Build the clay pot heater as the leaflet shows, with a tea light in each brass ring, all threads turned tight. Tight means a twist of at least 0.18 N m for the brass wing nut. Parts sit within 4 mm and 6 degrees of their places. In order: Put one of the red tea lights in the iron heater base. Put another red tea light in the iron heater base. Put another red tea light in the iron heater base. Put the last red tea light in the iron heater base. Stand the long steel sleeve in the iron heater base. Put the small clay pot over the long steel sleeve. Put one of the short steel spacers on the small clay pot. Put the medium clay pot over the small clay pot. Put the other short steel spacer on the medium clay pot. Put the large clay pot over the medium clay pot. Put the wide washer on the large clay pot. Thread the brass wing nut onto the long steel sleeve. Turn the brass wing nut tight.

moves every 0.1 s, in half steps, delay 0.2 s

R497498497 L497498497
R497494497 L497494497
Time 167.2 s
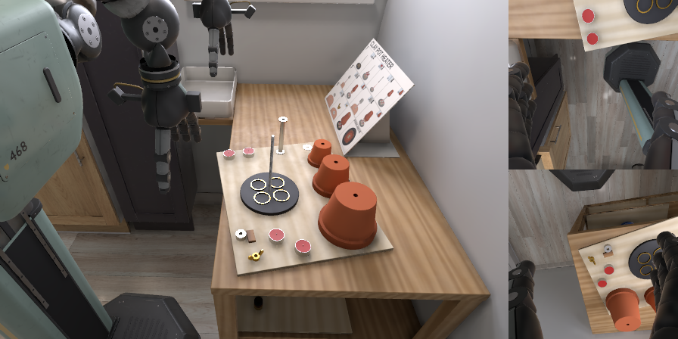C539 R463589365500600500508500600126t500425645i523574647m500574647r477574647e460497292 L476576454500600500491500400126t500576645i523426647m500426647r477426647e404487476

R498484499e501486503 L498482499e504484499
R498470499e501470503 L498468499e504468501
R497456497e500458500 L497456497e504458499
R497446497e498454499 L497446497e501454496
R497448497e498456499 L497446497e501454496
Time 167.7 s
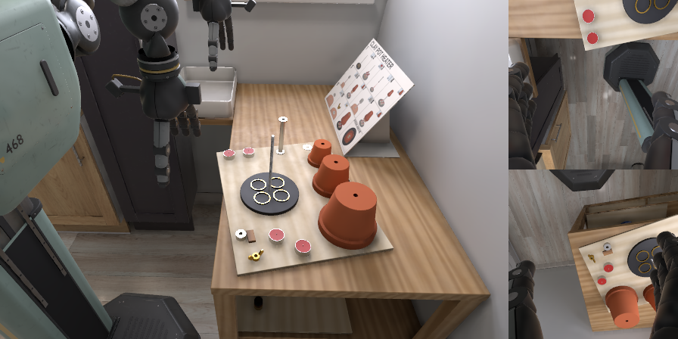C539 R463583365500600500508500600126t500425645i523574647m500574647r477574647e459491292 L476570454500600500491500400126t500576645i523426647m500426647r477426647e403482476

R497454497e499458502 L497454497e503456499
R497456497e499458502 L497456497e503458499
R498458499e501460503 L498458499e504460499
R498462499e501462503 L498460499e504460501
R497462497e502462501 L497460497e504460501
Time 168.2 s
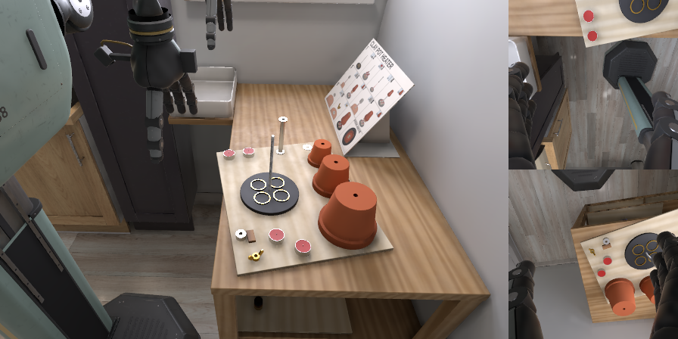C539 R463570365500600500508500600126t500425645i523574647m500574647r477574647e459479292 L476558454500600500491500400126t500576645i523426647m500426647r477426647e403470475

R497460497e502462501 L497458497e504460499
R497458497e502460501 L497458497e504460499
R497464497e503462503 L497464497e506460502
R496476499e505470504 L497476497e509470505
R498492499
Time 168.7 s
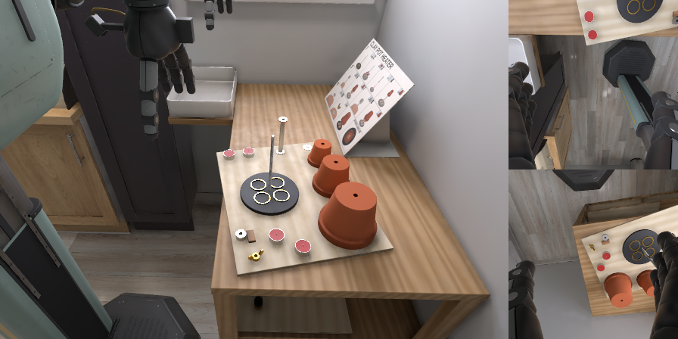C539 R463560365500600500508500600126t500425645i523574647m500574647r477574647e459469292 L476547454500600500491500400126t500576645i523426647m500426647r477426647e403459476

L498498499
hold
hold
hold
hold
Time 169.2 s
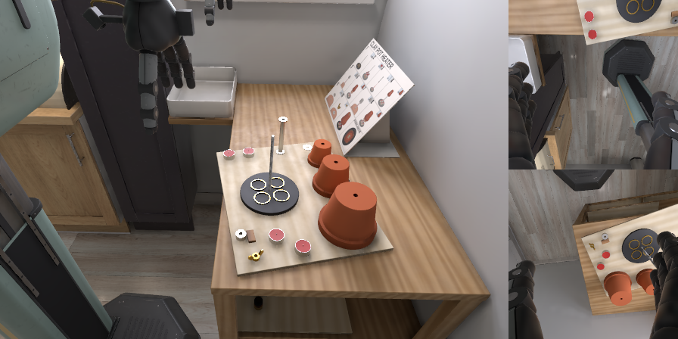C539 R463559365500600500508500600126t500425645i523574647m500574647r477574647e460467292 L476547454500600500491500400126t500576645i523426647m500426647r477426647e404458476

L496498501500498500500
L497498503499496497500
L496500507497492497500
L494502511495488496500
L493502515494484498500
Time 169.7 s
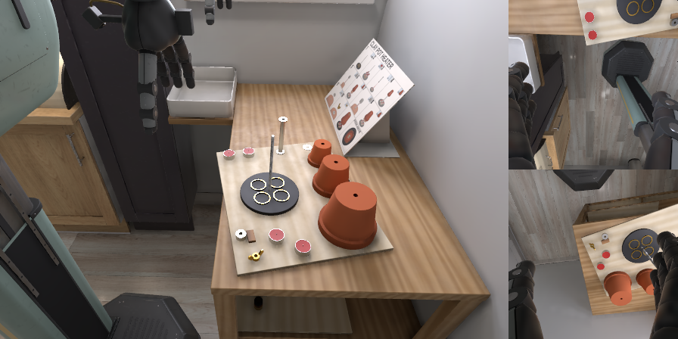C539 R463559365500600500508500600126t500425645i523574647m500574647r477574647e460467292 L476547455501600499495499400126t500576645i523426647m500426647r477426647e402459478

L492504516492480497500
R497498497 L492508518491478495500
L491512520489476494500
L491514520489472496500
L492518518486470497500
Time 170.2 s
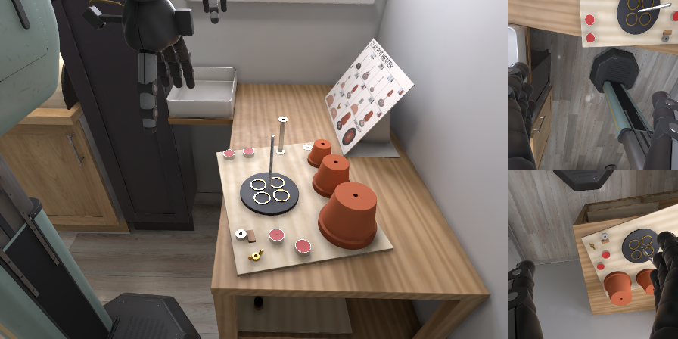C539 R463559365500600500508500600126t500425645i523574647m500574647r477574647e460467292 L475549460506599492513491401126t500576645i523426647m500426647r477426647e396466484

L492524516485470499500
L494528513484470499500e484550530
L495532509481468500500e484560535
L497538503480468502500e490566535
L501542498480468504500e496568532
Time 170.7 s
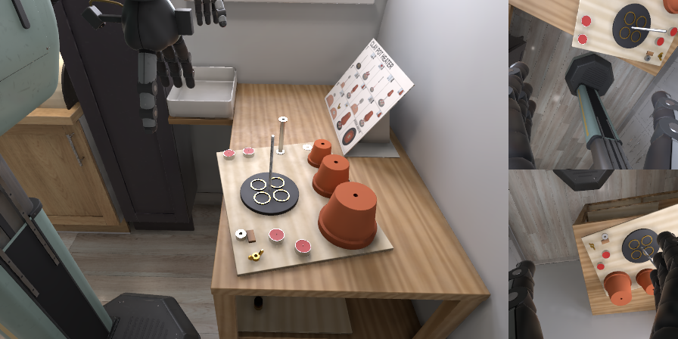C539 R463559365500600500508500600126t500425645i523574647m500574647r477574647e460467292 L473556465511597478541476412126t500576645i523426647m500426647r477426647e390479492

L504544489479470506500e502570530
L505546479478472508500e509572528
L508548471480474510500e519574525
L512548464482476511500e527572522
L516546457481478513500e534568518
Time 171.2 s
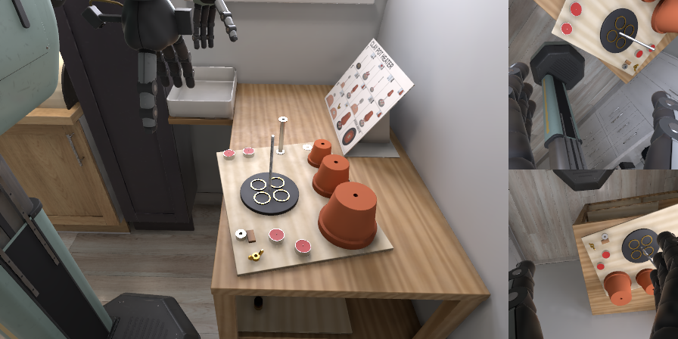C539 R463559365500600500508500600126t500425645i523574647m500574647r477574647e460467292 L475569462514592463564463433126t500576645i523426647m500426647r477426647e391498500

L518544451483480513500e542564512
L518542447487484515500e550560508
L519536443490486516500e557554506
L520534441492488516500e562546504
L519530443496490518500e566534497
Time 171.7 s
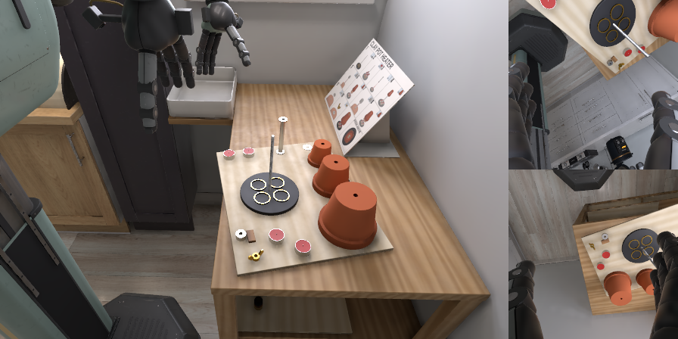C539 R463559365500600500508500600126t500425645i523574647m500574647r477574647e460467292 L481581449509587452580464451126t500576645i523426647m500426647r477426647e402515503

L519526443499490516500
L518522447503490516500
Re501498503 L518518453508492513500e570508487
L515514461511492512500e566494486
Re503496503 L518512466515492511500e572482480
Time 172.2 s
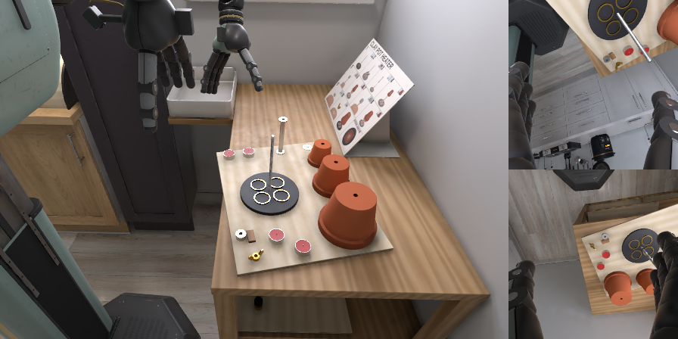C539 R463559365500600500508500600126t500425645i523574647m500574647r477574647e460467292 L486589435500588452588477459126t500576645i523426647m500426647r477426647e419521502

L517510474518492510500e564480479
L516506484518490508500e555476480
Re500504500 L515502492521490507500e552470477
L513500500521490505500e546466477
L515494507522490503500e539464479
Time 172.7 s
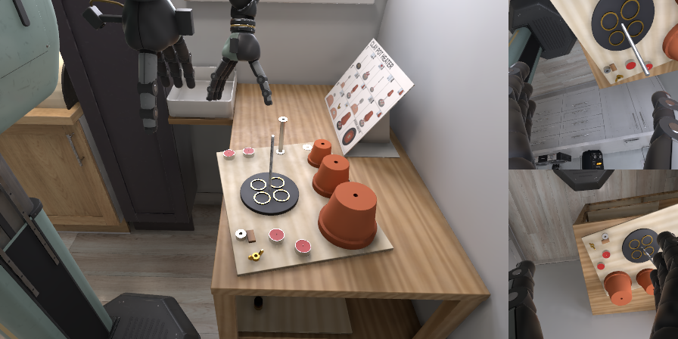C539 R463559365500600500508500600126t500425645i523574647m500574647r477574647e460466292 L491591430495594466593492464126t500576645i523426647m500426647r477426647e435515496

L515490511521490501500e532458479
L514492515521488501500e528458480
L513490519521488501500e526462479
L512488521520490498500e522464480
L512486521518490497500e516466482
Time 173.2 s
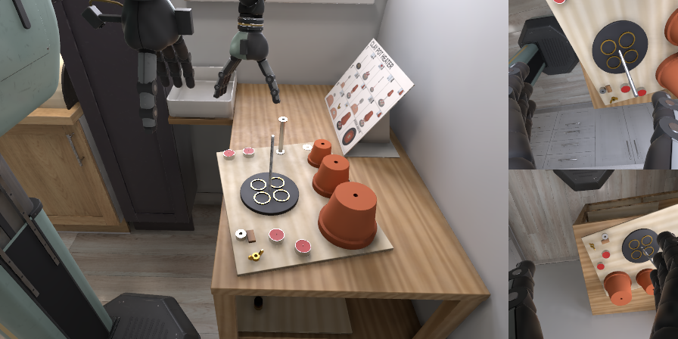C539 R463559365500600500508500600126t500425645i523574647m500574647r477574647e460467292 L496590434496599484596499473126t500576645i523426647m500426647r477426647e443505491

L509486518516490497500e514470484
L507488517513492498500e511476487
L506488515511494497500e508478488
L504490512509494497500e505482491
L502492507e504486493
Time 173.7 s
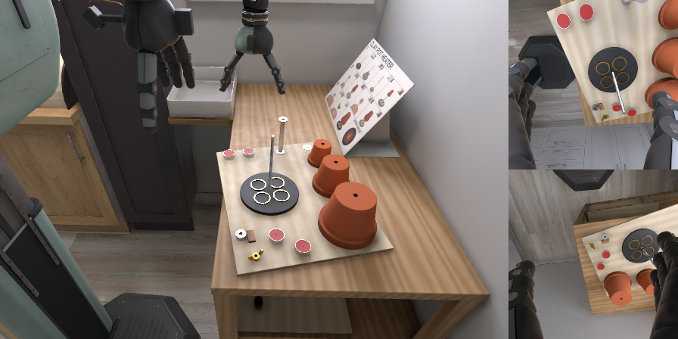C539 R463559365500600500508500600126t500425645i523574647m500574647r477574647e460467292 L499587440499600497598500481126t500576645i523426647m500426647r477426647e445497488

L499496504503498499500
hold
hold
hold
hold
L497496497
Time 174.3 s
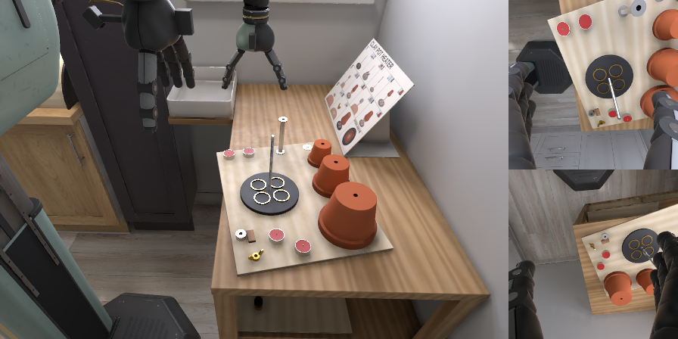C539 R463559365500600500508500600126t500425645i523574647m500574647r477574647e460467292 L500586441500600500599500483126t500576645i523426647m500426647r477426647e445496487

L495496496
L495496496
hold
L497496497
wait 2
B501505496
B502516487
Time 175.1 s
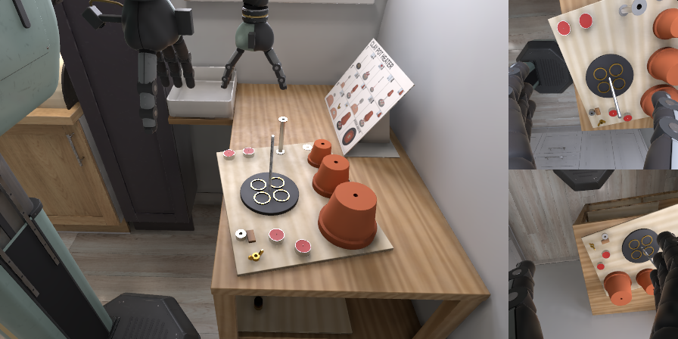C539 R463559365500600500508500600126t500425645i523574647m500574647r477574647e460467292 L500586441500600500599500483126t500576645i523426647m500426647r477426647e445496487

B503529477
B505540469
B506547463
B507551459
B507551459
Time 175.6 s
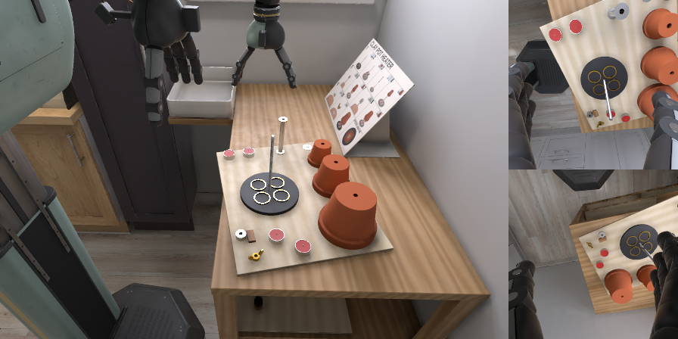C539 R466559373500600501517499599126t500425645i523574647m500574647r477574647e457467301 L510586445500600500597500474126t500576645i523426647m500426647r477426647e460496496

B506546463
B505538469
B504528477
B502515487
hold
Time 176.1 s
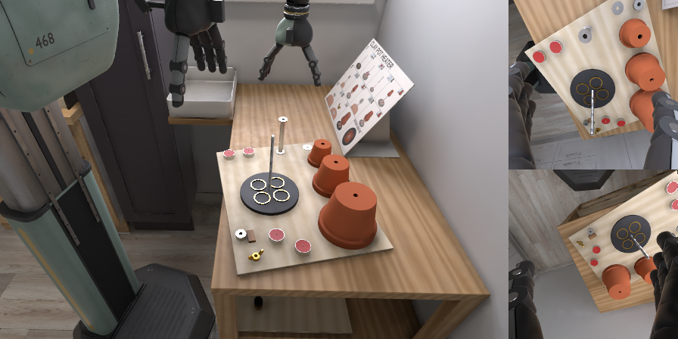C539 R474559385500600500529500596126t500425645i523574647m500574647r477574647e454467313 L526586451500600499593500462126t500576645i523426647m500426647r477426647e483495507

hold
hold
hold
hold
hold
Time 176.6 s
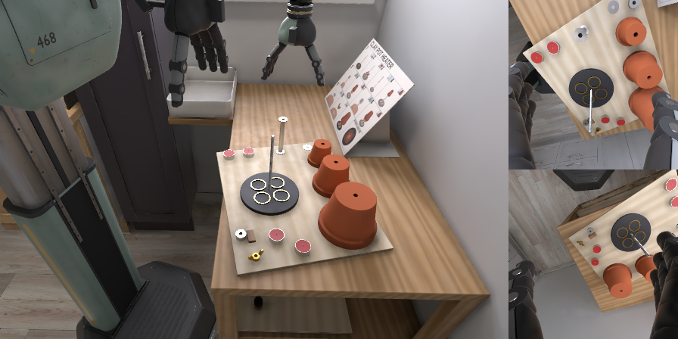C539 R473559384500600501530499595126t500425645i523574647m500574647r477574647e454467314 L526585450500600500592500462126t500576645i523426647m500426647r477426647e484496507

hold
hold
hold
hold
Li500498499r500498499
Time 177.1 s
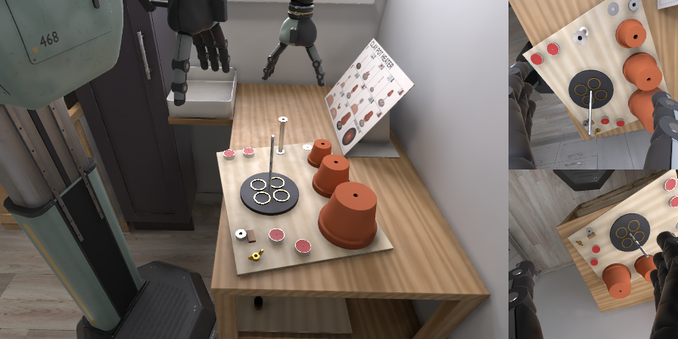C539 R474559384500600500530500595126t500425645i523574647m500574647r477574647e454467314 L526586451500600500592500462126t500576645i523426647m500426647r477426647e484496507

Li500491496r500491496
Li500483491r500483491
Li500481489r500481489
Li500480487r500480487
Li500486490r500486490
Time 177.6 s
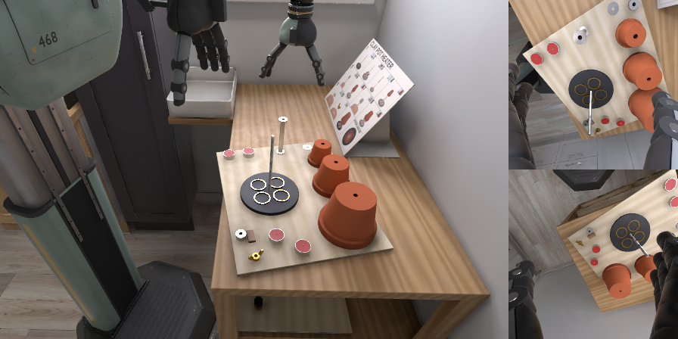C539 R474559385500600500530500595126t500425645i523574647m500574647r477574647e454467314 L526586451500600500592500462126t500576645i523412639m500426647r477412639e484496508

hold
hold
Li500498498r500498498
R495500487 L494494497502494500500t500496500i500498498m500504500r500498498
R491500467 L488486495504482498500t500493500m500507500
R486498440 L473486487506468499500t500490500m500510500
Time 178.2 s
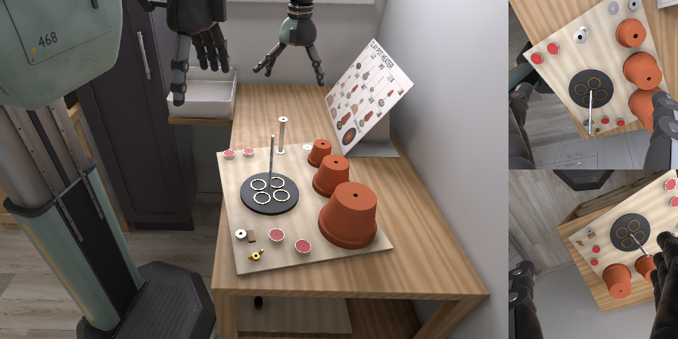C539 R474559384500600500530500595126t500425645i523574647m500574647r477574647e454467313 L526586451500600500593500462126t500576645i523399631m500426647r477399631e484495507

R480498416 L452494479508454499500t500490500m500510500
R476498399 L436510480510442499500t500491500m500510500
R476498395e446506412 L427526483512438499500t500492500m500510500e516498483
R478500395e431494421 L421544490512436501500t500494500m500511500e520504480
R478498397e423490430 L420556498512438503500t500494500m500511500e522514482
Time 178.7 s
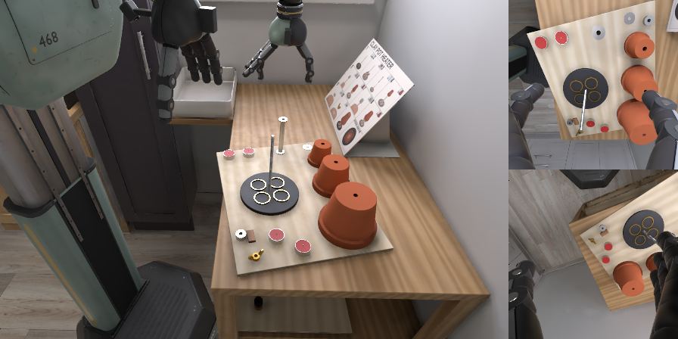C539 R470559365500600501530499595126t500425645i523574647m500574647r477574647e444469293 L516586447500600507600500501103t500562646i523400631m500441647r477400631e486494505

R478498399e423502430 L421566508512438505500t500494499m500511500e521526486
R478498399e424514432 L422574514510438505500t500493499m500511500e519534490
R478498397e419508444 L424582519510438505500t500492499m500511500
R478498395e417510450 L425588525509438507500t500491500m500511500
R478500395e418512456 L433596531507442507500t500491500m500505500
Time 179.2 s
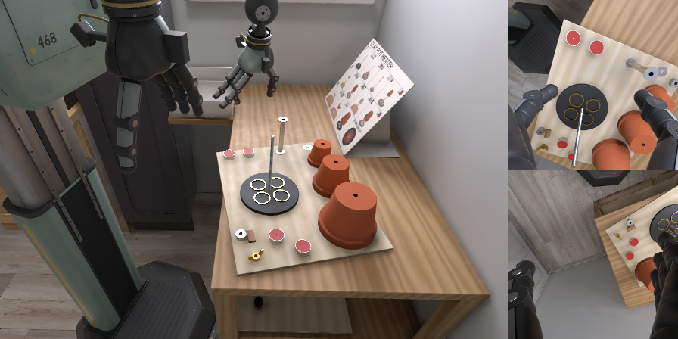C539 R465559337500600501530499595126t500425645i523574647m500574647r477574647e422470273 L495604448490598515583500556078t500553645i523400631m500457647r477400631e491502502

R478500397e421516464 L443602532505448507500t500491500m500505500e489584529
R481498406e433522467 L457602528503460506500t500491500e487592527
R484498420e450526473 L476596518502478504500t500491500e493580511
R488498442 L493578507500492500500t500498500m500506499r500498498e500560498
R494498463 L498558502t500489498i500500499m500519495r500500499e500542498
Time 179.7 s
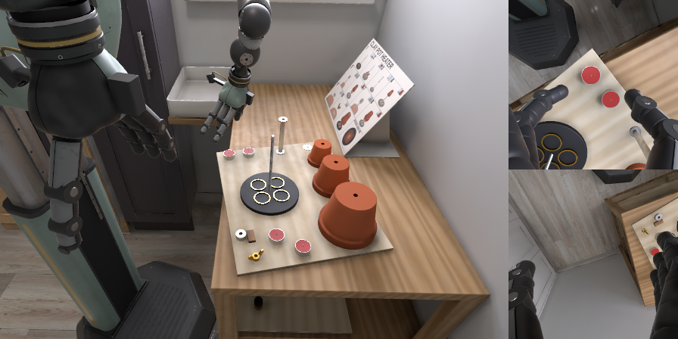C539 R460559310501600501530499595126t500425645i523574647m500574647r477574647e401476262 L480631456477596513549500587058t500542645i523400631m500466647r477400631e490522506

R496498481 L498532500t500498500i500498498m500499500r500498498e500524498
L498512500t500497500m500498501r500497497
Lm500490502
hold
Li500496496
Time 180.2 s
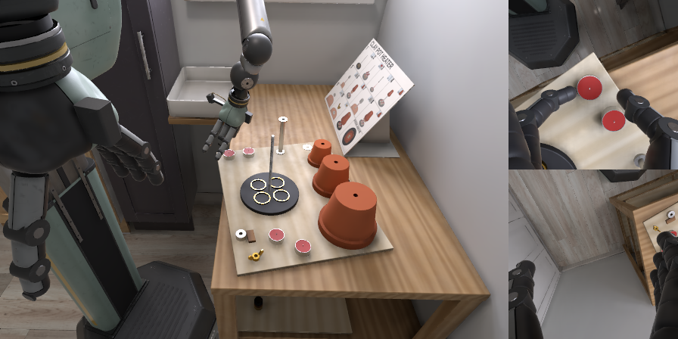C539 R459559303500600500530499595126t500425645i523574647m500574647r477574647e398478261 L479642456477596513548500588047t500536645i523401633m500471646r477402633e490528505

Lm500498500
hold
L500498502
L500498502
R496498502
hold
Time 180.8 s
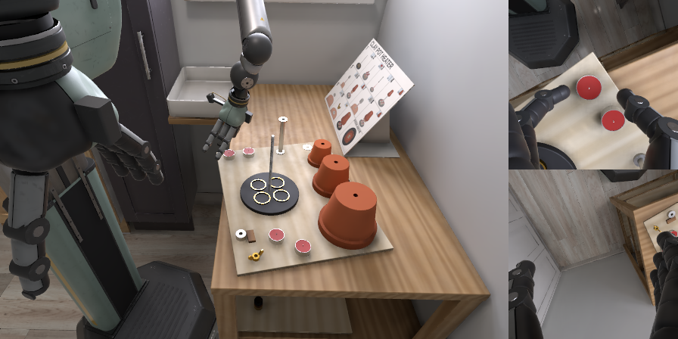C539 R459559303500600500530500595126t500425645i523574647m500574647r477574647e399477261 L480642456477597513548500588051t500535645i523401632m500467646r477402633e490528506

hold
hold
L498502498
L496506496
L495508493
L495508493
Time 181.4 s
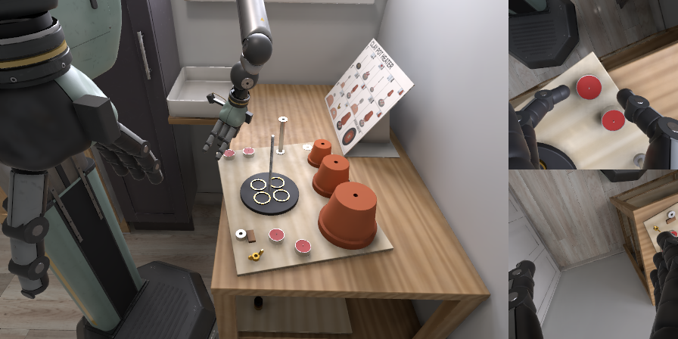C539 R459559303500600500530500595126t500425645i523574647m500574647r477574647e398477261 L480642456477597513548500588051t500535645i523401632m500467646r477402633e491529505

L494508495
L494508495
L494508495
L496508496
L496510498
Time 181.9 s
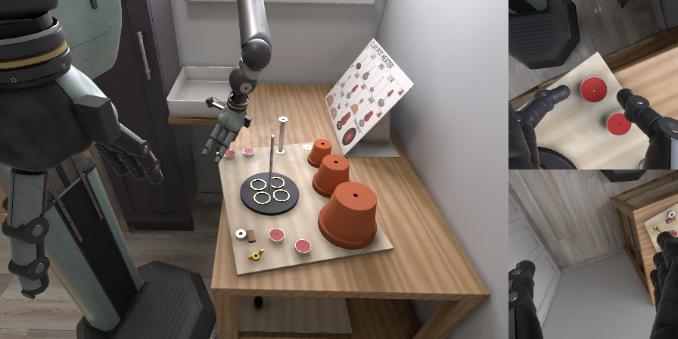C539 R459559303500600500530500595126t500425645i523574647m500574647r477574647e398477261 L479645454477597513548500588051t500535645i523401632m500467646r477402633e492530503

L496510500e498512502
L498510500e493518505
L498510500
L498510502
L498510500t500498500i500496497m500501500
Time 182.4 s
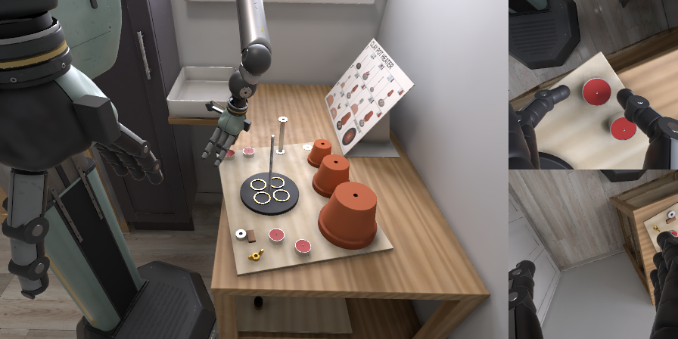C539 R459559303500600500530500595126t500425645i523574647m500574647r477574647e398477261 L478648454477597513548500588051t500535645i523401632m500467646r477402633e491534503

L498510500t500495500m500505500
L498510500t500492500m500508500
L498508500t500489500m500511500
L498508500t500497500m500503500
Lt500493499i500502502m500509498r500498498
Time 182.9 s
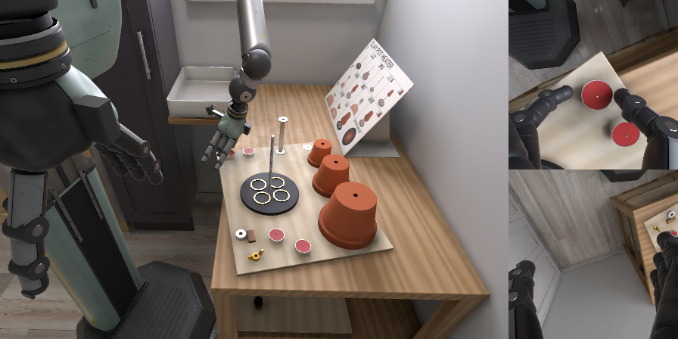C539 R459559303500600500530500595126t500425645i523574647m500574647r477574647e398477261 L478651454477597513548500588038t500529645i523398630m500474646r477402633e492535502

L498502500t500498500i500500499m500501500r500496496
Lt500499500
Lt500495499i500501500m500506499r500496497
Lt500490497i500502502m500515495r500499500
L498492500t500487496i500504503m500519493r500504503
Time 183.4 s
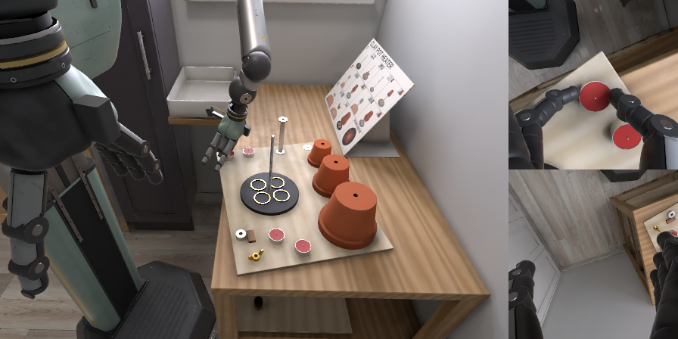C539 R459559303500600500530500595126t500425645i523574647m500574647r477574647e398477261 L478651454477597513548500588029t500525645i523401633m500478646r477402633e492536502

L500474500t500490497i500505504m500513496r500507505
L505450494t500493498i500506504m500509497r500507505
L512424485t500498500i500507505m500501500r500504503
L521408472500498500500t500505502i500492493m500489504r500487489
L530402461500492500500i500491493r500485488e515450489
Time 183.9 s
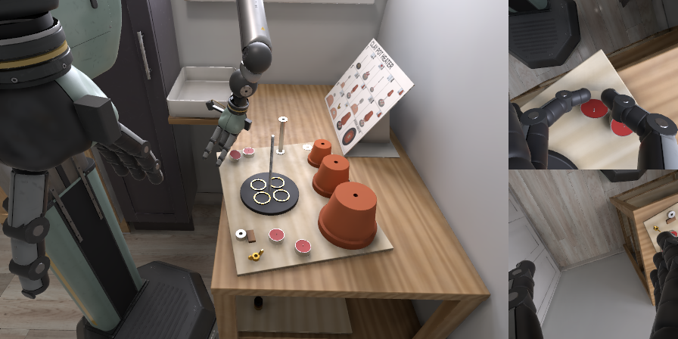C539 R459559303500600500530500595126t500425645i523574647m500574647r477574647e398477261 L480641452478597512548500588007t500516642i523409638m500491642r477412641e491531504

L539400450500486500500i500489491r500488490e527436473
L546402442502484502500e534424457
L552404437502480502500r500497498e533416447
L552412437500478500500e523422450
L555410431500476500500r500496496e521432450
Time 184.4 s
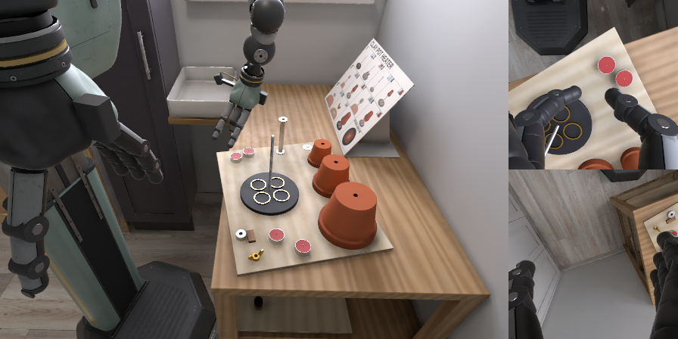C539 R459559303500600500530500595126t500425645i523574647m500574647r477574647e399477261 L491615439476597509536500593025t500522644i523398630m500479647r477401633e497514496

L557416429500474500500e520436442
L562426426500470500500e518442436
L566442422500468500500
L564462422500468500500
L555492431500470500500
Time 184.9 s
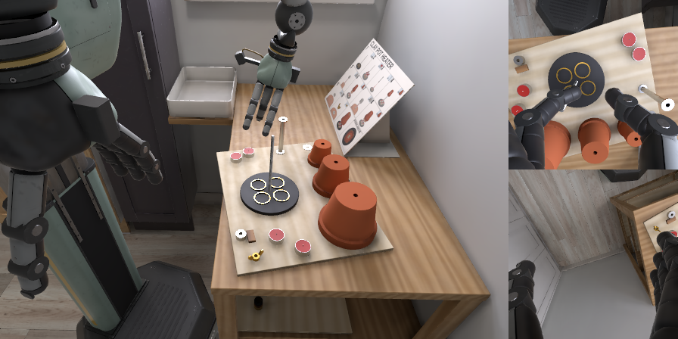C539 R459559303500600500530500595126t500425645i523574647m500574647r477574647e398477261 L508595419475597503511500599025t500522644i523398629m500479647r477398629e502498481

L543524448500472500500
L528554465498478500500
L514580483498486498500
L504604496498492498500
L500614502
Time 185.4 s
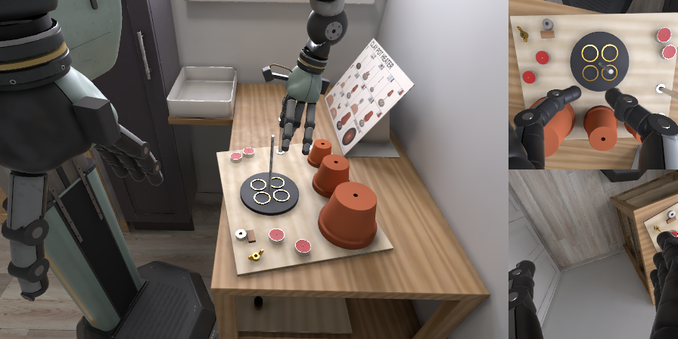C539 R459559302500600500530500595126t500425645i523574647m500574647r477574647e398477261 L519604405474596497489500599025t500522644i523398629m500479647r477397629e508505470

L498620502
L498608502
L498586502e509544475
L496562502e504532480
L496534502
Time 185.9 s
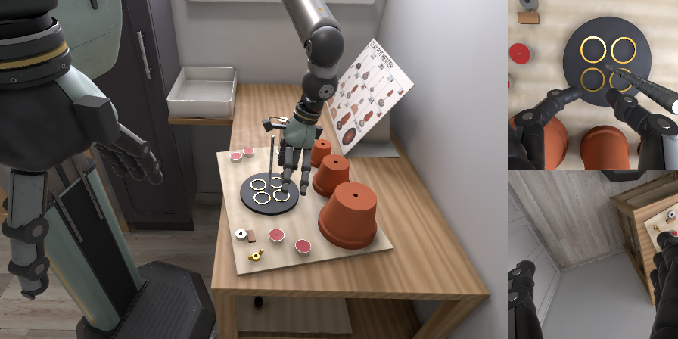C539 R459559303500600500530500595126t500425645i523574647m500574647r477574647e398477261 L519633405474596496487500599025t500522645i523398629m500479647r477398629e510522464

L498518502
hold
hold
hold
hold
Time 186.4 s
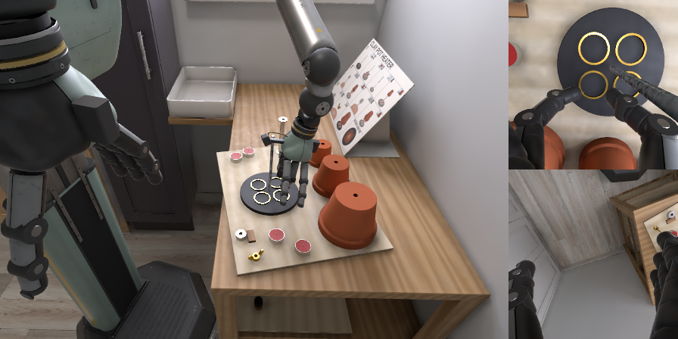C539 R459559303500600500530500595126t500425645i523574647m500574647r477574647e398477261 L519638405474597496488501599025t500522645i523398629m500479647r477398629e511525463

L498498502
hold
L498498504
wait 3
L500486496500500498500t500504500m500496500
L505472486501498492500t500507500m500493500
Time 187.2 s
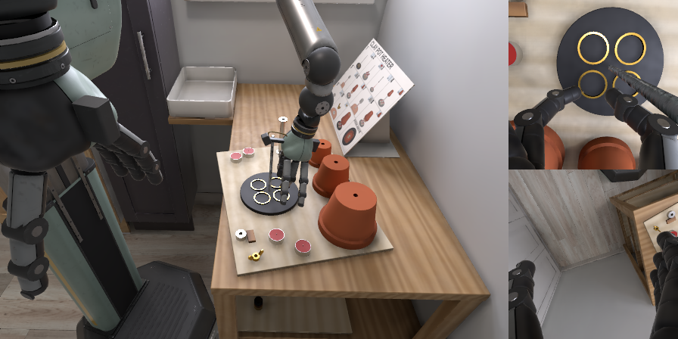C539 R459559303500600500530500595126t500425645i523574647m500574647r477574647e398477261 L519638405474597496487501599025t500522645i523398629m500479647r477398629e511525463

L514468463504492482500t500510500m500490500
L518474441505488470500t500510500m500490500
L510484417508486461500
L498496401511484455500e507498392
L474512401512484455500e497508367
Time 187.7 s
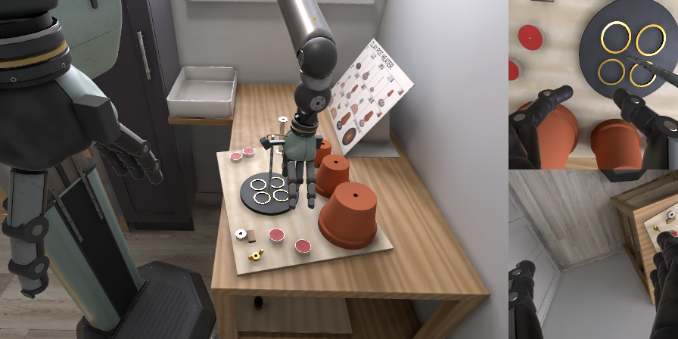C539 R459559303500600500530500595126t500425645i523574647m500574647r477574647e398477261 L523632393495600499479500598047t500533645i523398629m500468647r477398629e512521455

L457526409512484459500e484528356
L451540431509488469500e476542375
L456548455506492479500e475544409
L472544479
L484536494500500496500
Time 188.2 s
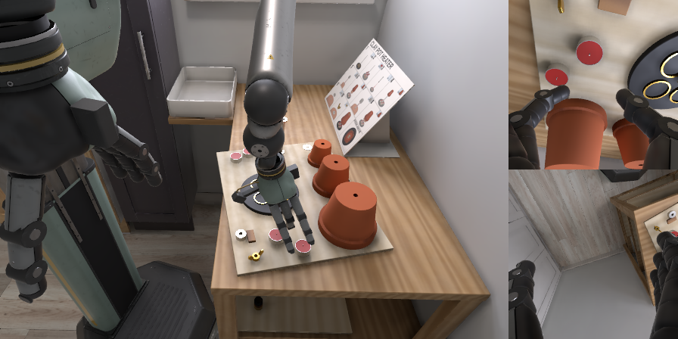C539 R459559302500600500530500595126t500425645i523574647m500574647r477574647e398477261 L514640371526596510467499594050t500535645i523398629m500466647r477397629e508528424

L496518504
hold
L498500500
hold
hold
